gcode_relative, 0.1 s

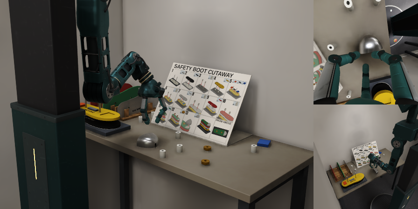R 362 6 154, -10 -11 -99, -66 75 -2, 34, tips 0 -25 152, 22 13 152, -22 13 152. Base. Camera -824 -1047 662, 73 63 -27, 65 -76 0

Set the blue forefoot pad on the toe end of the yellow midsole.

G91 G1 X0.0 Y0.0 Z0.0 A0.0 B0.0 C0.0 S34.2
M100 (base) 0.7 0.0 -0.1
